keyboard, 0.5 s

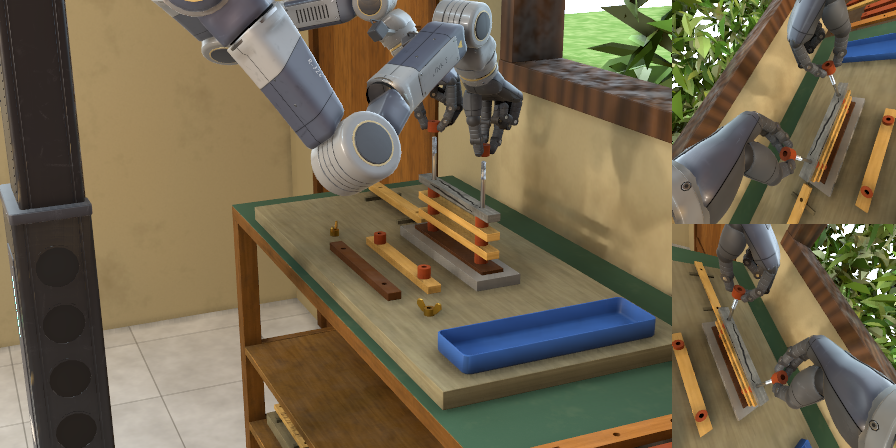R 226 421 1600, -1 100 -2, 56 2 83, 13, tips 15 32 124, 24 60 125, 6 60 126, -11 43 56, -22 41 51. L 163 422 1769, -3 100 1, -97 -3 25, 14, tips 15 -31 124, 23 -60 125, 7 -60 125, -10 -43 56, -22 -42 51. Base. Camera 675, -1 32 95, 100 2 0

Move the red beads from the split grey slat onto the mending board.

R> a4 r4 s15 x13 L> a13 r4 w9 x14
